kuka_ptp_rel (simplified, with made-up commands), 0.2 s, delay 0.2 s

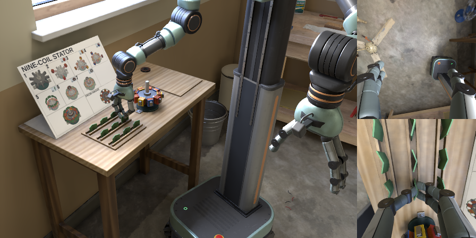R joints -3 2 79 -2 -74 74, 384 -268 49, 2 -7 -100, 28 -96 7, 0, tips 0 -6 145, 12 7 146, -12 6 146. L joints 18 55 85 53 -105 86, 465 547 375, 0 0 -100, 0 -100 0, 126, tips 0 75 145, 12 -74 147, -12 -74 147. Torso joints 945. Base. Camera 1031 795 835, -56 -63 -54, -76 65 4

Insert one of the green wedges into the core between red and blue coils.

R: PTP_REL {A1 -4.59, A2 6.09, A3 9.02, A4 5.88, A5 -5.16, A6 11.20}
R: SET_index({index_x 0.0, index_y -1.2, index_z -0.7})
L: PTP_REL {A1 -0.08, A2 0.05, A3 0.21, A4 0.07, A5 -0.03, A6 0.16}
